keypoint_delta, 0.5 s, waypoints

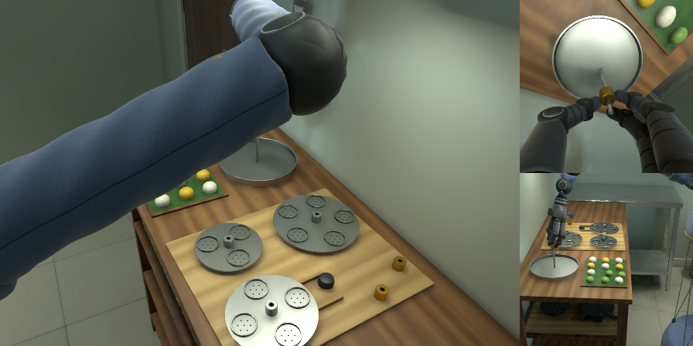R 18 566 1071, 3 92 39, -85 -18 50, 13, tips 0 -19 177, 15 21 178, -15 11 175. Base. Camera 710, 2 57 82, 100 -3 0

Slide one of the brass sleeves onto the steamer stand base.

R499585500491497506513503494t500509497i500485495m500500500 B501500500
